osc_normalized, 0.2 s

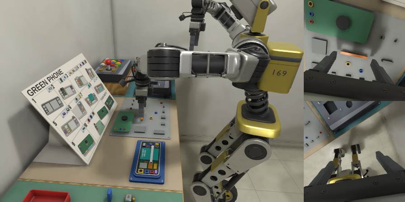R 299 -165 272, 0 0 -100, 0 -100 0, 110. L 436 192 44, 0 -1 -100, 31 -95 1, 90. Base. Camera 118 894 496, 32 -82 -47, -93 -37 2

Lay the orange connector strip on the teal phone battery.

[0.000, 0.000, 0.000, 0.000, 0.000, 0.000, -1.00, -0.001, 0.004, -0.046, 0.007, 0.002, -0.007, -0.64, 0.000, 0.000, 0.000]
